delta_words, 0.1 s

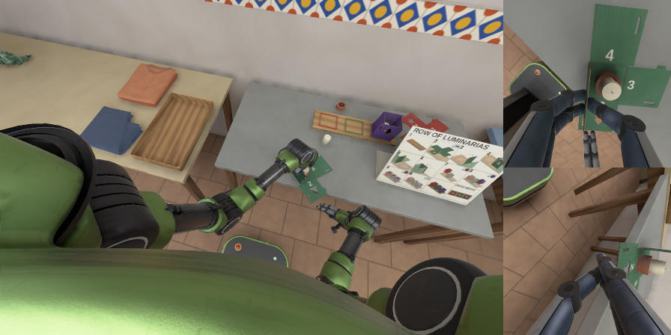R 354 922 223, -47 71 53, -47 -71 53, 0, tips 0 22 140, 12 22 158, -12 17 156. L 232 808 389, 0 100 0, 88 0 47, 0, tips 0 6 142, 12 -7 145, -12 -7 145. Base. Camera 908, 0 90 45, 100 0 0

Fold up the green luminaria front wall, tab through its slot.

R down 3 tipaway 0t500511492i500495497m500501501 L left 1 down 4 near 1 tipaway 0t500480489i500517492m500519491 B500500500
